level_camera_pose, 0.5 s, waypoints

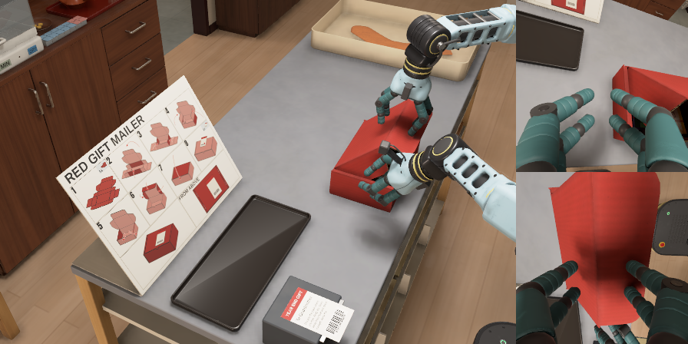R 319 733 1055, -11 99 6, 88 12 -47, 56, tips 19 -36 131, 19 36 131, -19 36 131, -19 -36 131. L 241 795 906, -53 70 48, 43 -26 86, 18, tips 19 17 131, 19 -17 131, -19 -17 131, -19 17 131. Base. Camera 1764, -1 64 77, 100 1 0
R580683514489599506588512453056t500500500i500500500m500500500r500500500 L560699476447570548543474586018t500500500i500500500m500500500r500500500 B500500500

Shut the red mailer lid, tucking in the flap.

R580685514489599507588513453056 L559710489527581552539442571019i500499500
